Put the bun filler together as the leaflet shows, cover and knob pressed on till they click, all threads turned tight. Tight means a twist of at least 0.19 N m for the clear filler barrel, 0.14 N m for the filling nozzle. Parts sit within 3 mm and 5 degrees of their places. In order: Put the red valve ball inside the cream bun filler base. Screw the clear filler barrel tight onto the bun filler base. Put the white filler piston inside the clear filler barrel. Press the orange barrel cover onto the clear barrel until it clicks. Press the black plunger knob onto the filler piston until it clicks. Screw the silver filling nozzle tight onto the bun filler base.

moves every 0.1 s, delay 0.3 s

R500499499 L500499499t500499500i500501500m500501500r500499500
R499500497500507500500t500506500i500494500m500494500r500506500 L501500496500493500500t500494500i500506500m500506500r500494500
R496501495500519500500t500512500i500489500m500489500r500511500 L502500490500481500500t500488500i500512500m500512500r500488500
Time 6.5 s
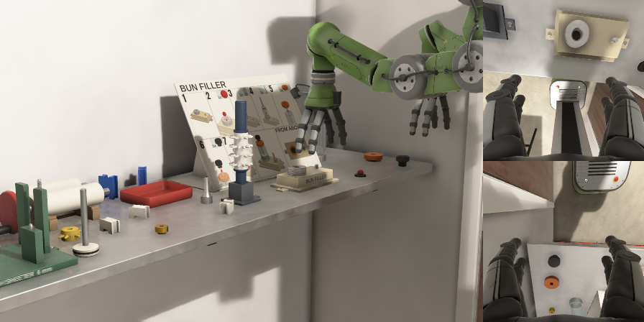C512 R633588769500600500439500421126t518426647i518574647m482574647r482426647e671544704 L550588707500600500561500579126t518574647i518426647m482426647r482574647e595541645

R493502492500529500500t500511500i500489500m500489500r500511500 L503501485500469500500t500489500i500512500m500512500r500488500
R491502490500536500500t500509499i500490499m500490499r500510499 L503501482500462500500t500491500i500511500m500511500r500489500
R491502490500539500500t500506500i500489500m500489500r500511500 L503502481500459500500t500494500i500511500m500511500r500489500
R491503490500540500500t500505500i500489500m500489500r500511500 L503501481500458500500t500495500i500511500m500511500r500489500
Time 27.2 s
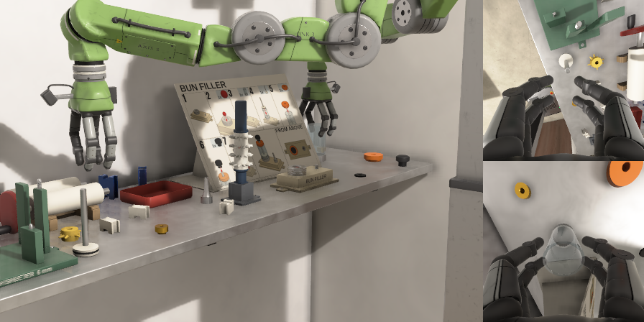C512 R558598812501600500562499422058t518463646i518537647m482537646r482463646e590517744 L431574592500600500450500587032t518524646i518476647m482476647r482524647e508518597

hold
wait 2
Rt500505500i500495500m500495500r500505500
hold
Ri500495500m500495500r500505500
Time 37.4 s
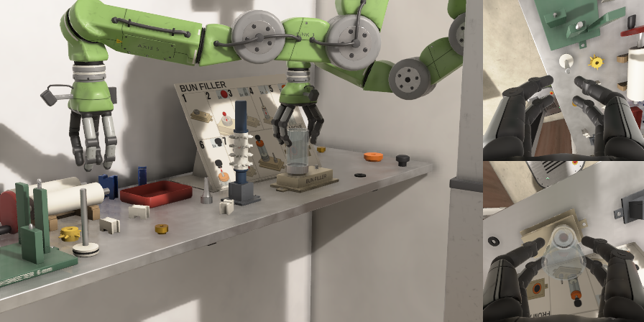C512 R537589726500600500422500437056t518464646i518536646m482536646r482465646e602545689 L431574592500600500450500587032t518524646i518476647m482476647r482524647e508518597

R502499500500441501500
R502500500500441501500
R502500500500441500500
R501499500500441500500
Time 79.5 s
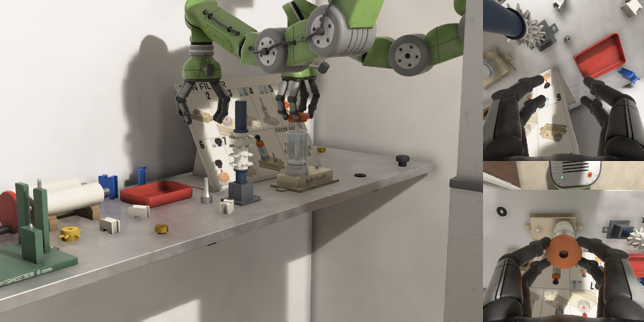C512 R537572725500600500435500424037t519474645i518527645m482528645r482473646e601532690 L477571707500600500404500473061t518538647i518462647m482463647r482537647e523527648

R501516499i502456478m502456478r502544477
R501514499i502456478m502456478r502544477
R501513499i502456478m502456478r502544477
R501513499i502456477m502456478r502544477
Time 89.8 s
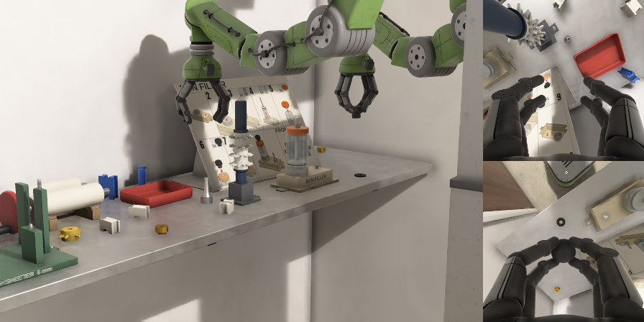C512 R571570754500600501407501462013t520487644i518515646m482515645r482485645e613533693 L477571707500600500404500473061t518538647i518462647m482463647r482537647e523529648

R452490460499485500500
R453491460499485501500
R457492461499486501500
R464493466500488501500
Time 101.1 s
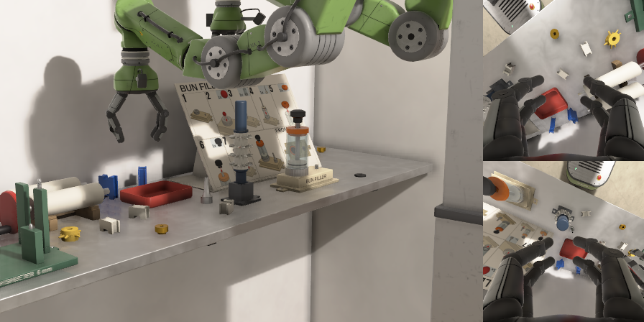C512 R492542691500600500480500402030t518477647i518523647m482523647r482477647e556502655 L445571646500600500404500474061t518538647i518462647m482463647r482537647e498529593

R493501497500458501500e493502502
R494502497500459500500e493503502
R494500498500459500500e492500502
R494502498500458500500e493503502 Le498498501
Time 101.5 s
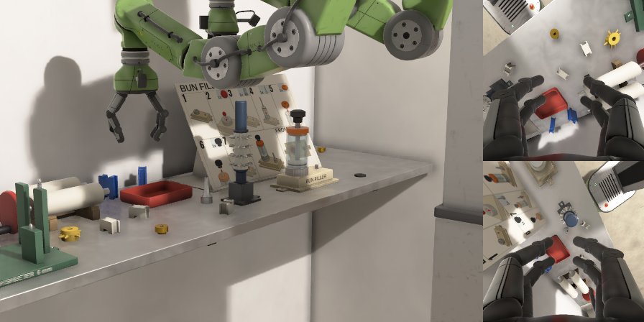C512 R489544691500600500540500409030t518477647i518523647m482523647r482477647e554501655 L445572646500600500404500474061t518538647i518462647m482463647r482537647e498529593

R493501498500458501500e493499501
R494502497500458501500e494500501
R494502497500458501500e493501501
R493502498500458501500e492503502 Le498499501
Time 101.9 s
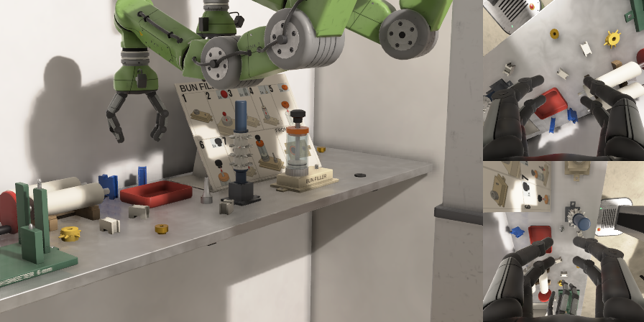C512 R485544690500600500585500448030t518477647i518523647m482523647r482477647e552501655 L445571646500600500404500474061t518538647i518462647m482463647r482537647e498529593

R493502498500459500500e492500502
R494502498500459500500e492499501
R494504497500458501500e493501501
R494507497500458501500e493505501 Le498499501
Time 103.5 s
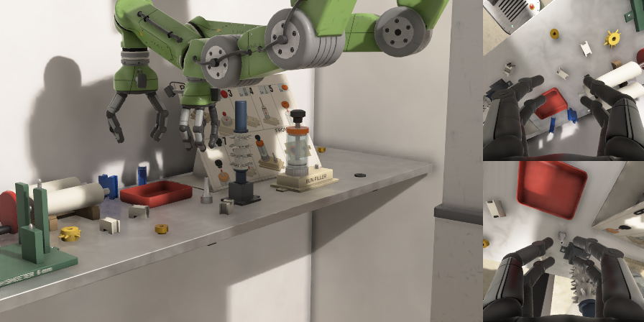C512 R476589688501600500539500592030t518477647i518523647m482523647r482477647e546520655 L445571646500600500404500474061t518538647i518462647m482463647r482537647e498529593

hold
R502499500
hold
hold
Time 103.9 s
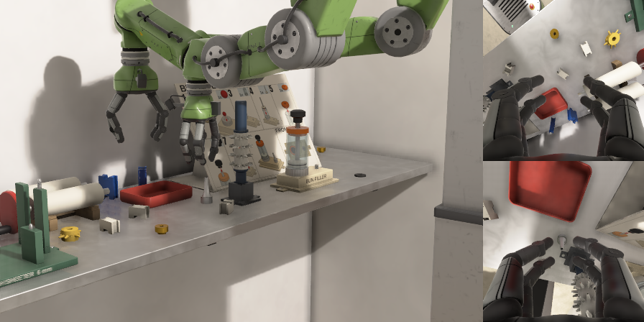C512 R476592688500600500540500592030t518477647i518523647m482523647r482477647e546522655 L445571646500600500404500474061t518538647i518462647m482463647r482537647e498529593

hold
R501508498t500501500i500499500m500499500r500501500
R500517497t500509497i500487496m500487496r500513496
R500524497t500502500i500498500m500498500r500502500
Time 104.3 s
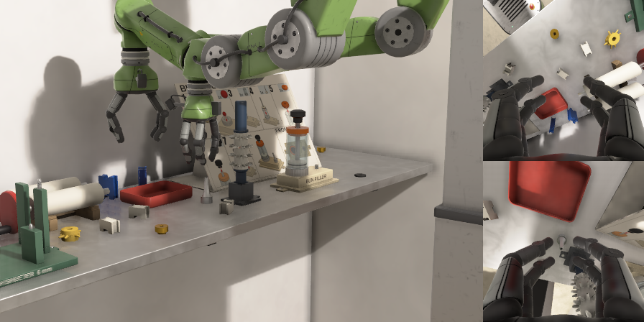C512 R476592689500600500540500592030t518477647i518523647m482523647r482477647e546522655 L445571646500600500404500474061t518538647i518462647m482463647r482537647e498528593

R500526498t500506498i500490497m500491497r500510497
R501523498t500516494i500478490m500478490r500523490
R501516499t500502500i500497500m500497500r500503500
R501508500t500494503i500509504m500509504r500491504
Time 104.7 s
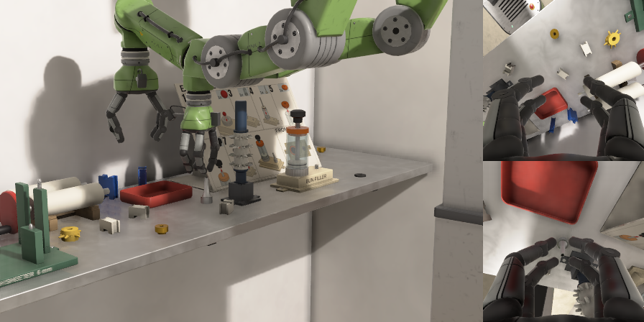C512 R476603688501600500540500592015t518483645i518514645m482515644r482486645e545525655 L445571646500600500404500474061t518538647i518462647m482463647r482537647e498528593

Rm500511505r500488505
hold
Rm500502500r500497500
Rr500501499
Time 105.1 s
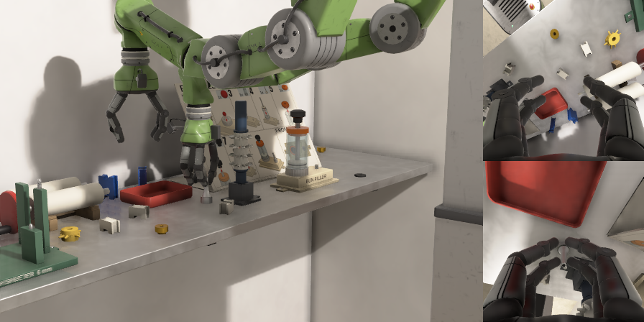C512 R475606688500600500540500592019t518482646i518517646m482519647r482481647e544526656 L445571646500600500404500474061t518538647i518462647m482463647r482537647e498529593

Ri500501500
hold
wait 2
Rt500503500i500497500m500498500r500503500
Rt500505500i500495500m500496500r500505500
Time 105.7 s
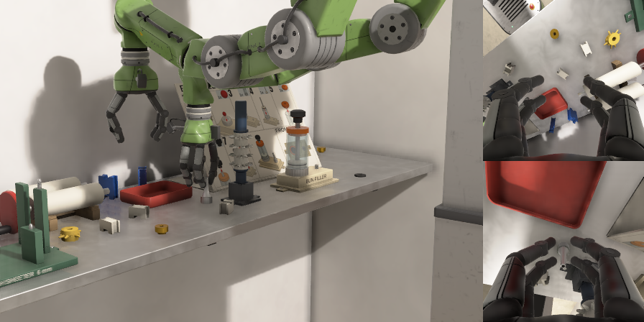C512 R475606688500600500540500592022t518481647i518519647m482519646r482481647e544526656 L445571646500600500404500474061t518538647i518462647m482463647r482537647e498529593

Rt500505500i500495500m500496500
Rt500505500i500495500m500496500r500505500
Rt500505500i500495500m500496500r500505500
Rt500505500i500495500m500496500r500505500
Rt500505500i500495500m500496500r500505500
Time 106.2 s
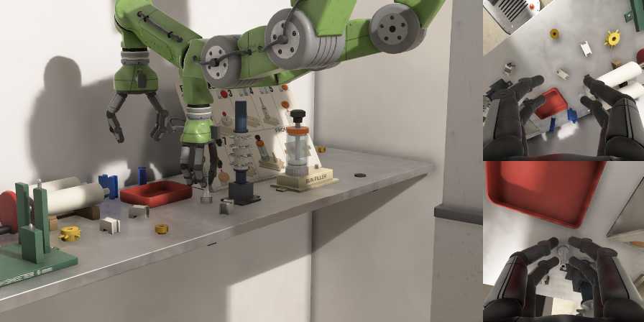C512 R475606688500600500540500592010t518488647i518513647m482515646r482486647e544526656 L445571646500600500404500474061t518538647i518462647m482463647r482537647e498528593

Rt500505500i500494500m500495500r500501500
Rt501504500i500494500m500501500
Rt501503498i500494497m500494497r500508497
Rt500509494i500487492m500486493r500517492
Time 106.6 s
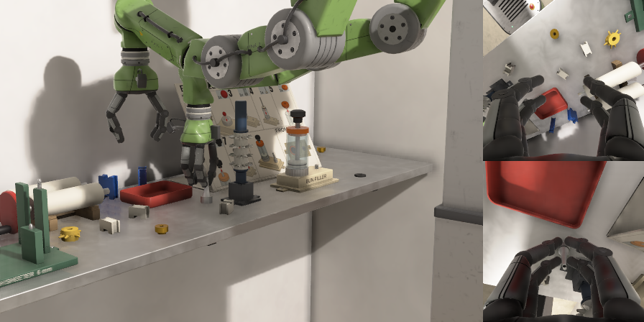C512 R475606688500600500540500592000t518493647i518508647m482512647r482489647e544526656 L445571646500600500404500474061t518538647i518462647m482463647r482537647e498528593

Rt500503498i500496497m500494498r500508497
R502497499t500502499i500498499m500496499r500505498
R502487499
R502475501t500501499m500495498
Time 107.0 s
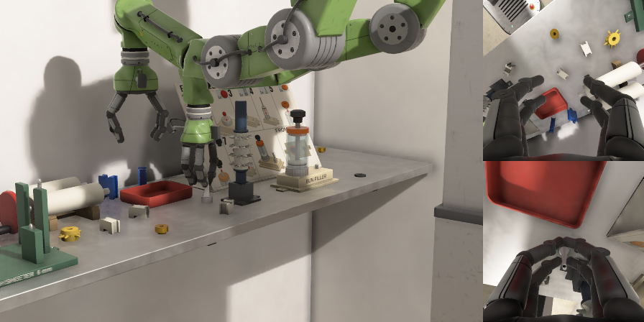C512 R475606688500600500540500592000t518494646i518506646m482512646r482490647e544526656 L445571646500600500404500474061t518538647i518462647m482463647r482537647e498528593

R504461507500501500500
R507452515499503500500
R511451527499506500500t500502499i500497498
R514457538500509499500
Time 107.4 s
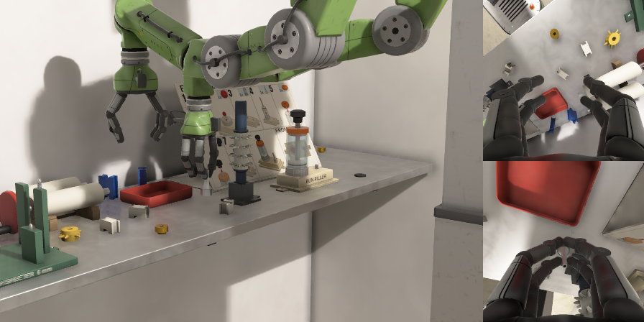C512 R476597689499600500540500592000t519493646i518507646m482512647r482490647e546524655 L445571646500600500404500474061t518538647i518462647m482463647r482537647e498528593

R517464546500511499500
R518468551500512499500i500497499
R522474552500512499500
R525478552500512499500
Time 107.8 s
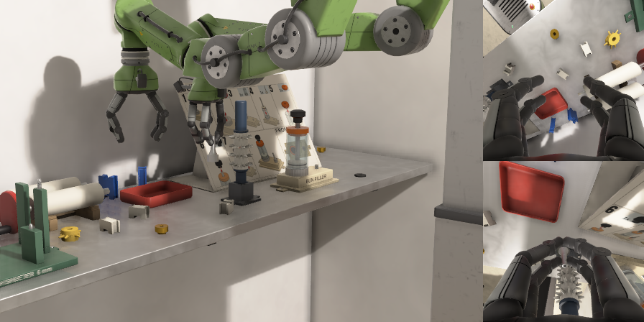C512 R482578706499600500553501585000t518493646i518507646m482512647r482490647e547516662 L445571646500600500404500474061t518538647i518462647m482463647r482537647e498528593

R532482548500514500500
R539484544500515500500
R546489537501515500500
R552492532501514500500
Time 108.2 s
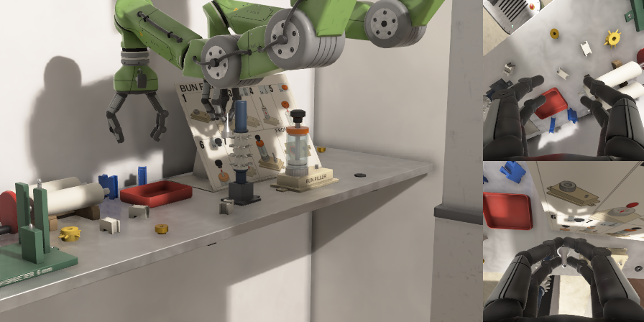C512 R491570725500600499566501575000t518493646i518507646m482512647r482490647e550509674 L445572646500600500404500474061t518538647i518462647m482463647r482537647e498529593

R556497525500514499500
R558499519500514499500
R559502513500513499500
R560503509500513499500
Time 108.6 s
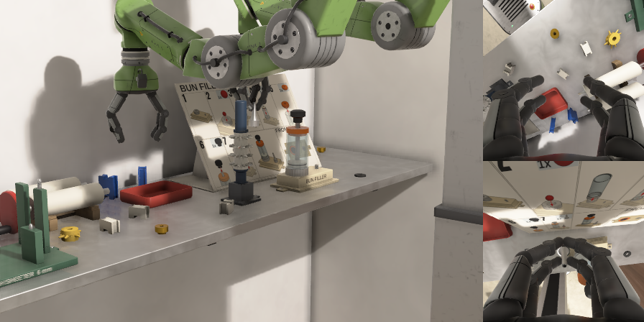C512 R512567740499600500580501560000t518493646i518507646m482512647r482490647e561510679 L445571646500600500404500474061t518538647i518462647m482463647r482537647e498529593

R558505506500512499500
R553505504500511499500
R541504502500508499500
R528503501499506499500
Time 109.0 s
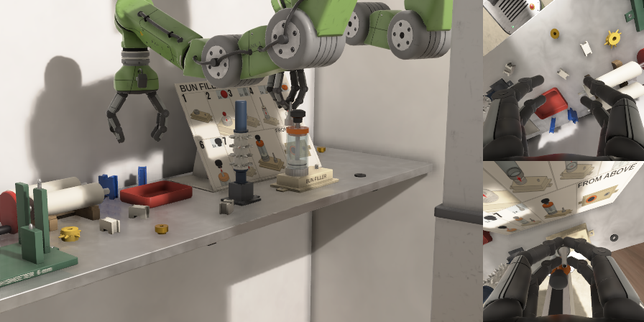C512 R539569745499600500591501542000t518493646i518507646m482512647r482490647e575515677 L445571646500600500404500474061t518538647i518462647m482463647r482537647e498528593

R514501500
hold
hold
hold
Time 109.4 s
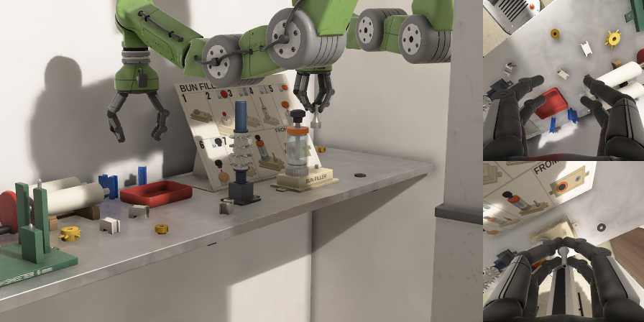C512 R549570746500600499594501535000t518493646i518507646m482512647r482490647e581517676 L445571646500600500404500474061t518538647i518462647m482463647r482537647e498528593

hold
hold
R501499498
hold
hold
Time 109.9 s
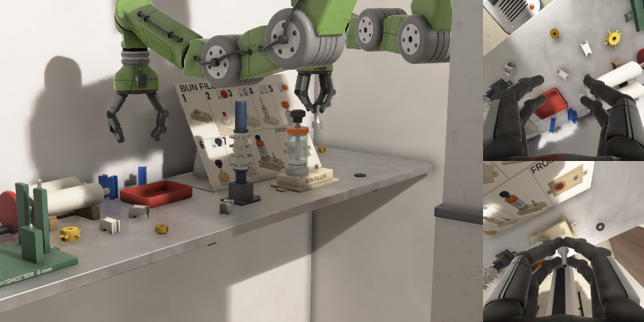C512 R549570746500600499594500535000t518493646i518507646m482512647r482490647e581517676 L445571646500600500404500474061t518538647i518462647m482463647r482537647e498528593

hold
hold
hold
hold
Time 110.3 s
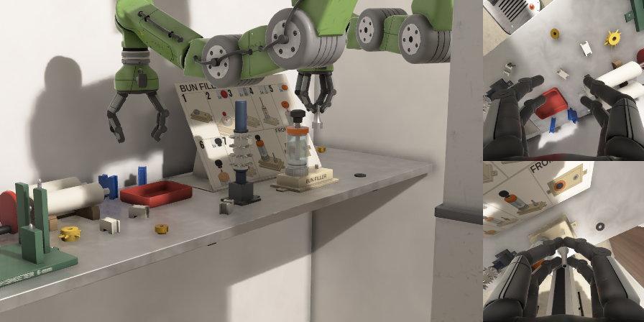C512 R549570746500600499594500535000t518493646i518507646m482512647r482490647e581517676 L445571646500600500404500474061t518538647i518462647m482463647r482537647e498528593

hold
hold
R500498498
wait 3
R501510498
R501522498
R501535497501500500500
R500541498
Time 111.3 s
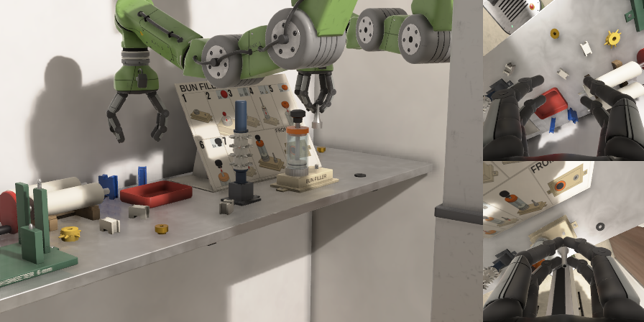C512 R549570746500600499594500535000t518493646i518507646m482512647r482490647e581518676 L445571646500600500404500474061t518538647i518462647m482463647r482537647e498528593

R500542497
R500537498
R501527498
R501517498
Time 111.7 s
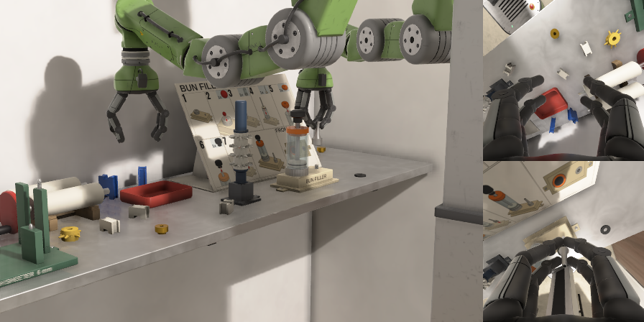C512 R549586745500600500594500535000t518493646i518507646m482512647r482490647e581526675 L445571646500600500404500474061t518538647i518462647m482463647r482537647e498528593

R500507498
hold
hold
hold
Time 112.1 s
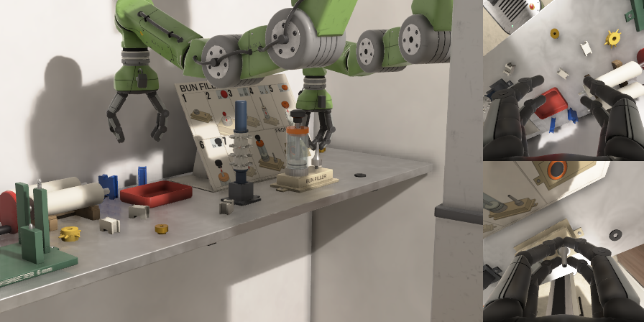C512 R549596745500600500594500535000t518493646i518507646m482512647r482490647e581530675 L445571646500600500404500474061t518538647i518462647m482463647r482537647e498528593

Rt500501499i500498499m500496498r500504498
R501499499500499500500t500496500i500503500m500500499r500500499
Rt500491501i500509501m500504500r500495500
R501499498500499500500t500490501i500510501m500505500r500493500
R504502493i500508501m500505501r500494500
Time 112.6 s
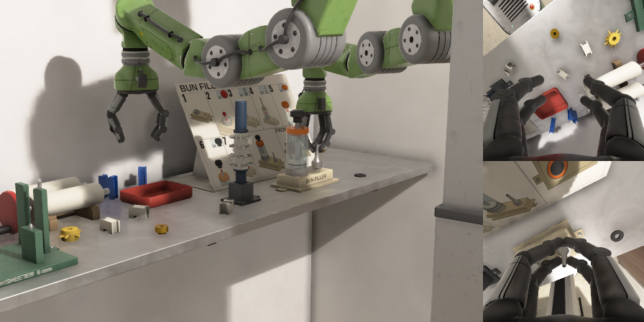C512 R549597745500600500593500536000t518492646i518507646m482512646r482489647e581530674 L445571646500600500404500474061t518538647i518462647m482463647r482537647e498528593

R507507488
R507514489500499500500r500499500
R504519493500497500500
R501520495
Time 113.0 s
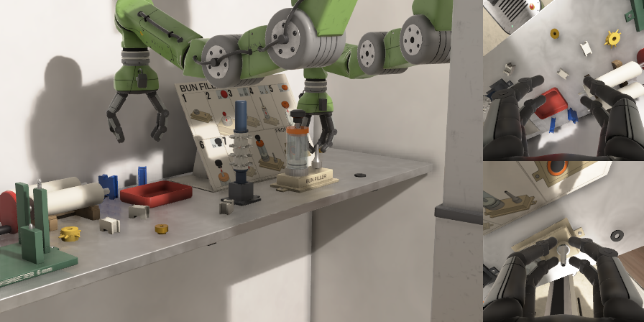C512 R551599743500600500593500537018t518483647i518517647m482517647r482482647e582531672 L445571646500600500404500474061t518538647i518462647m482463647r482537647e498528593

R499517497500498500500
R499509498
hold
hold
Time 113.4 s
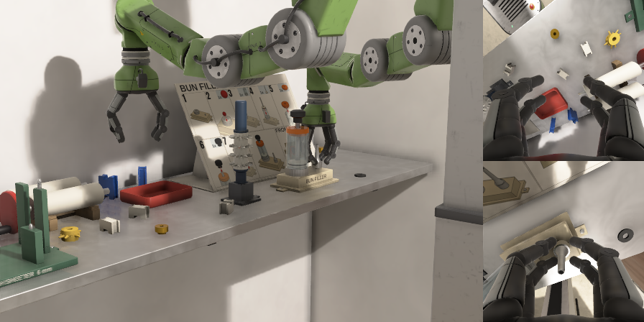C512 R551607742500600500592500540019t518482647i518517647m482517647r482483646e583534671 L445571646500600500404500474061t518538647i518462647m482463647r482537647e498528593

Rr500499500
Rt500503500i500497500m500497500r500502500
R500499498501501500500t500505500i500494500m500494500r500505500
hold
R500499498501501500500t500505500i500494500m500494500r500505500
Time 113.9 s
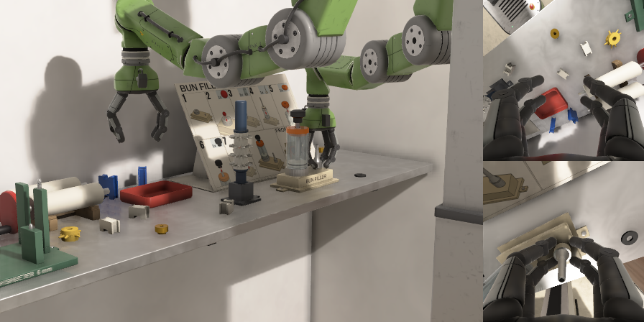C512 R551607741500600500592500540018t518483647i518517647m482517647r482483646e583535671 L445571646500600500404500474061t518538647i518462647m482463647r482537647e498528593

R500498499500501500500t500505500i500494500m500494500r500505500
R500499499500501500500t500505500i500494500m500494500r500505500
R501499499500502500500t500505500i500494499m500494499r500505500
Rt500505500i500499499r500500499
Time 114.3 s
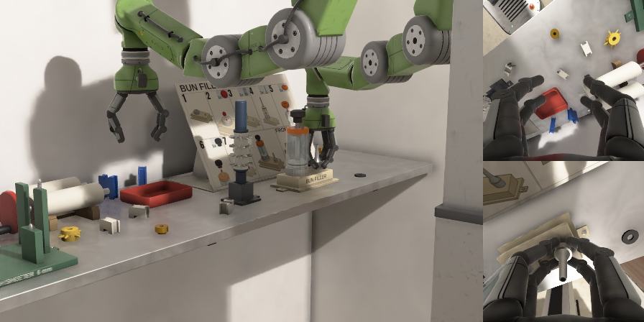C512 R551607741500600500592500538005t519489647i518510647m482510647r482489647e583535671 L445571646500600500404500474061t518538647i518462647m482463647r482537647e498528593

R501499499500504500500t500507496i500487494m500487494r500512494
R500499499500515500500t500513492i500478488m500479488r500522488
R500499499500529500500t500514492i500476487m500477487r500524488
R500498499501544500500
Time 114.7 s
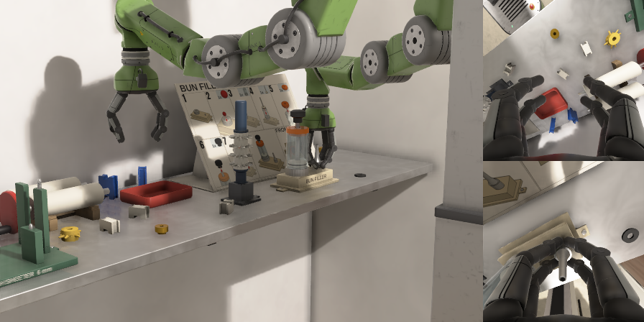C512 R551607741500600500594500535000t519493647i518507647m482507647r482490646e583535671 L445571646500600500404500474061t518538647i518462647m482463647r482537647e498528593

R500498499501555500500t499515492i500476487m500477487r500523488
R500498499500559500500t499517491i500474485m500474485r500525486
R500498500500560501500t499519489i500472482m500472482r500527483
R500498500500560500500t499520488i500471480m500470481r500528482
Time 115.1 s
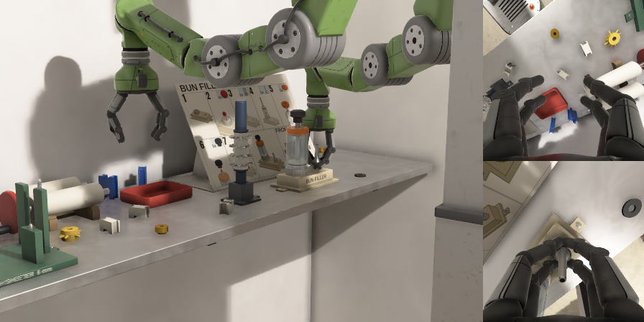C512 R551607741500600500598500478000t519494646i518504646m482505646r482494645e583537670 L445571646500600500404500474061t518538647i518462647m482463647r482537647e498528593

R501498500500561500500
R501498500501561500500i500471481
R501498500501560500500
R501498500500560500500
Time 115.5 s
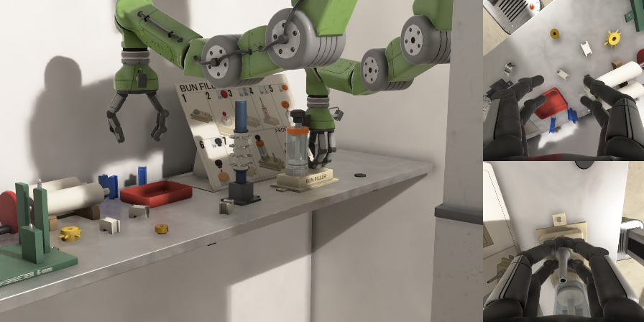C512 R551607741500600500546500411000t519494645i518504646m482505646r482495645e583540671 L445571646500600500404500474061t518538647i518462647m482463647r482537647e498528593

R501498500500560500500
R501498500500560500500
R501498500500561500500
R501498500500561500500
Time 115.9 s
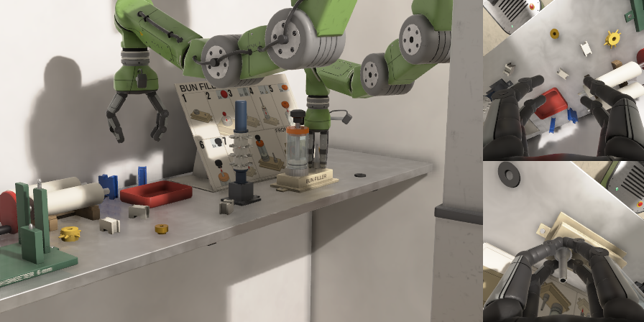C512 R551607741500600500462500407000t519494645i518504646m482505646r482495645e583542670 L445571646500600500404500474061t518538647i518462647m482463647r482537647e498528593

R501498500500559500500
R501498500500550500500
R502498499501539500500e499498501
R502498499501523500500
